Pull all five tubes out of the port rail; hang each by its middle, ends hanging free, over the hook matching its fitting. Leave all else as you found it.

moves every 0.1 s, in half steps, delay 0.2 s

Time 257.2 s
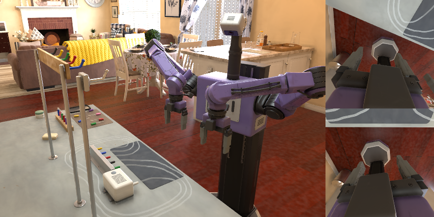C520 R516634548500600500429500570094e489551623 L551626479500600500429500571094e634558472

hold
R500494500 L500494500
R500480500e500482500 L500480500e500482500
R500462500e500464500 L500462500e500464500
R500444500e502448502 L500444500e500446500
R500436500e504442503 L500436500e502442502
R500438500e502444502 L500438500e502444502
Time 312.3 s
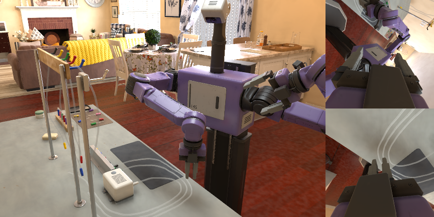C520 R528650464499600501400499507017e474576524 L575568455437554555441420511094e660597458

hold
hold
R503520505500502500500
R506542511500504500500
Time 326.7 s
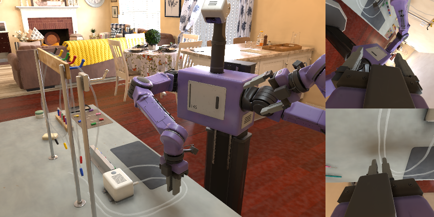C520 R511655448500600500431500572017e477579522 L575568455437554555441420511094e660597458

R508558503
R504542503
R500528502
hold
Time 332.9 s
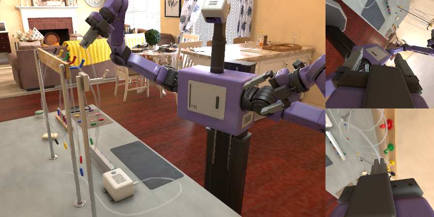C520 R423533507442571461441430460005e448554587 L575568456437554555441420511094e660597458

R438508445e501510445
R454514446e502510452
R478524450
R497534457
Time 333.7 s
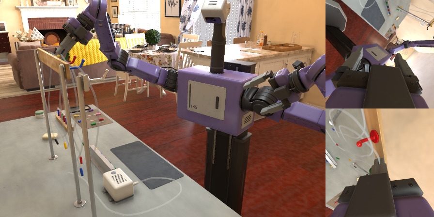C520 R408539491441571461441429460005e447557573 L575568455437554555441420511094e660597458

R500506500500500500500
R506498503
R524490516
R547478532e500490522
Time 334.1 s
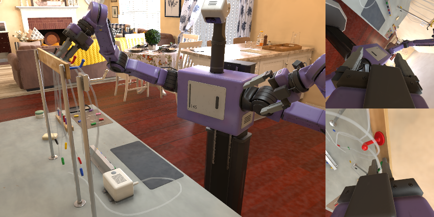C520 R408543490442571460442429460017e446560574 L575568455437554555441420511094e660597458

R573468551e504482537
R591462564500500500525e506476548
R605470572e510472561
R611486577502500500540e511474569
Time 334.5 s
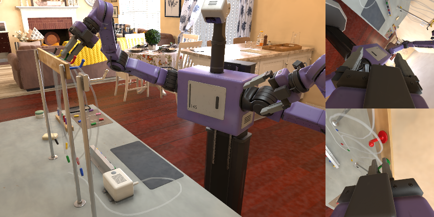C520 R414540494441571460442429460017e446558578 L575568455437554556441420511094e660597458

R615506578502500498535e514478575
R609518577502500498524e514482575
R594522566e513488565
R574520553
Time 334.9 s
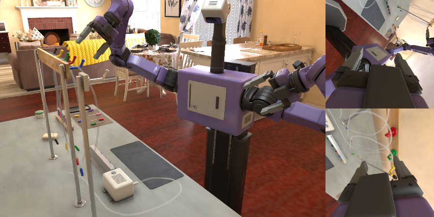C520 R431537506441570460443428460077e447554588 L575568455437554556441420511094e660597458

R547514532
hold
hold
hold
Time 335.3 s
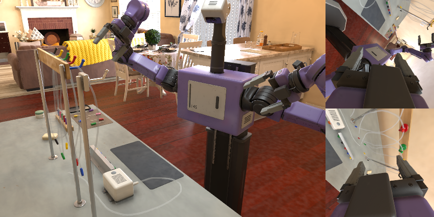C520 R444540515441570460442429460094e449553597 L575568456437554556441420511094e660597458

hold
hold
hold
hold
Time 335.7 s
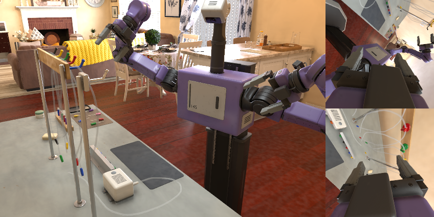C520 R445540516442571460442429460094e450552598 L575568455437554555441420511094e660597458

hold
hold
hold
hold
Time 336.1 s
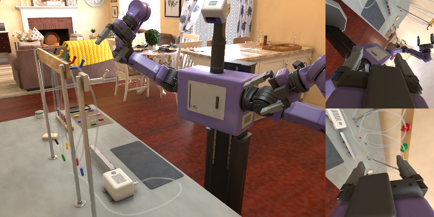C520 R445540515442571460442429460094e450552598 L575568455437554555441420511094e660597458

hold
hold
hold
hold
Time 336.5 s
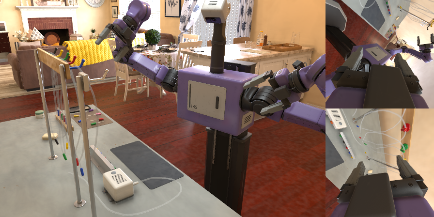C520 R445540516442571460442429460094e450552598 L575568455437554555441420511094e660597458

hold
hold
hold
hold
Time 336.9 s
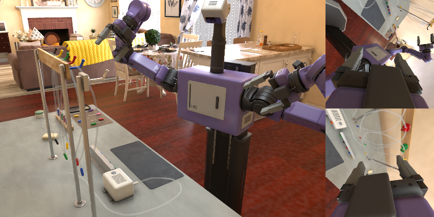C520 R445540516442571460442429460094e450552598 L575568455437554555441420511094e660597458

hold
hold
hold
hold
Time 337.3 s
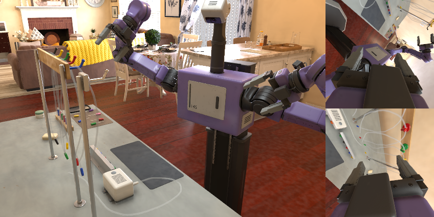C520 R445540516442571460442429460094e450552598 L575568455437554555441420511094e660597458

hold
hold
hold
hold
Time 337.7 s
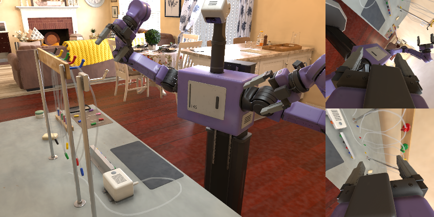C520 R445540516442571460442429460094e450552598 L575568455437554555441420511094e660597458

hold
hold
hold
hold
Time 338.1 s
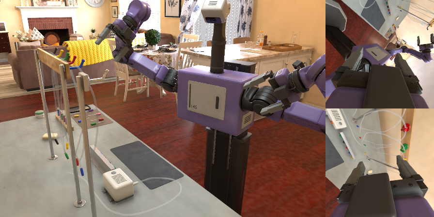C520 R445540516442571460442429460094e450552598 L575568455437554555441420511094e660597458

done
